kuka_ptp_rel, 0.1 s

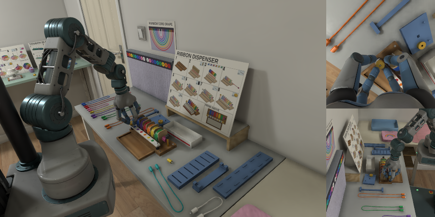R joints -96 54 29 112 7 35 110, 347 390 67, 10 -4 -99, 30 -95 7, 35, tips 0 -28 159, 26 0 158, 0 26 158, -17 0 154. Torso joints 587. Base. Camera 157 -544 605, 33 82 -46, 91 -41 -9

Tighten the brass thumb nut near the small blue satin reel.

PTP_REL {A1 0.59, A2 -0.25, A3 -0.68, A4 1.11, A5 -0.65, A6 -0.91, A7 -5.27}
GRIP(28.6)
SET_thumb({thumb_x 0.0, thumb_y 2.6, thumb_z 0.0})
SET_index({index_x -3.1, index_y 0.0, index_z 0.0})
SET_middle({middle_x 0.0, middle_y -2.8, middle_z 0.0})
SET_ring({ring_x 1.9, ring_y 0.0, ring_z -0.3})
